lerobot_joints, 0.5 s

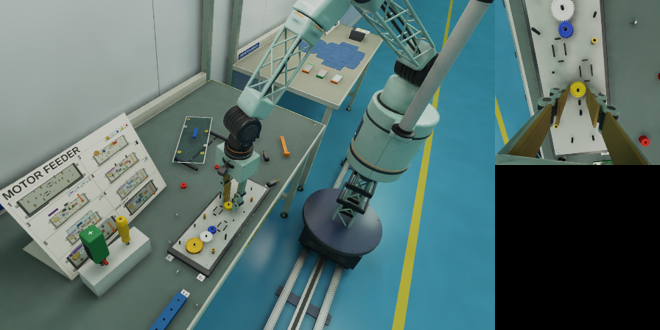R joints -62 56 94 0 30 -13, 422 742 851, 0 0 -100, 97 -25 0, 41. Torso joints 219. Base. Camera 113 1393 1705, 28 -68 -68, -86 -49 13
{"j1.pos": -62.1, "j2.pos": 55.9, "j3.pos": 94.0, "j4.pos": 0.1, "j5.pos": 30.0, "j6.pos": -13.3, "grip.pos": 23, "t1.pos": 218.8, "forward.pos": 0.0, "left.pos": 0.0, "turn_left.pos": 0.0}

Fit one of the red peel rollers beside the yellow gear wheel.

{"j1.pos": -62.0, "j2.pos": 54.5, "j3.pos": 94.1, "j4.pos": 0.2, "j5.pos": 31.3, "j6.pos": -13.5, "grip.pos": 20, "t1.pos": 218.9, "forward.pos": 0.1, "left.pos": 0.1, "turn_left.pos": 0.0}
